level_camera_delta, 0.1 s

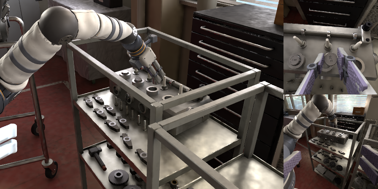R -256 273 386, 38 24 89, 92 -1 -39, 120. L 57 443 982, 45 80 40, 68 -1 -73, 29. Camera 1388, 1 47 88, 100 -1 0

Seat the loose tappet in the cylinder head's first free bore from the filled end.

R500500500 L489508509501492500489
